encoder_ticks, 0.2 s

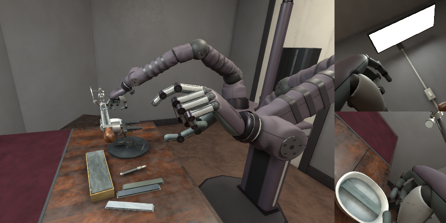R joints -29 69 -56 73 23 19 -5, 759 -323 133, -4 -26 -97, 98 -18 0, 14, tips 16 20 121, 16 63 123, 7 35 78, -9 33 68, -22 32 61. L joints 69 39 50 107 -62 -53 5, 723 423 361, 90 -29 -33, -34 0 -94, 45, tips 15 1 140, 15 -84 140, 7 -35 80, -9 -32 70, -22 -32 63. Torso joints 539. Camera 838 744 500, -33 -88 -33, -94 33 4
1719,2830,1406,2883,2307,2262,1996,14,16,20,121,16,63,123,7,35,78,-9,33,68,-22,32,61,2829,2491,2621,3268,1344,1444,2106,45,15,1,140,15,-84,140,7,-35,80,-9,-32,70,-22,-32,63,539

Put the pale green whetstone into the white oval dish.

1653,2756,1377,2974,2300,2268,1972,14,16,21,121,17,63,123,7,35,80,-9,32,69,-22,32,62,2829,2491,2621,3268,1344,1444,2106,45,15,1,139,15,-85,140,7,-35,79,-9,-33,69,-22,-32,63,539
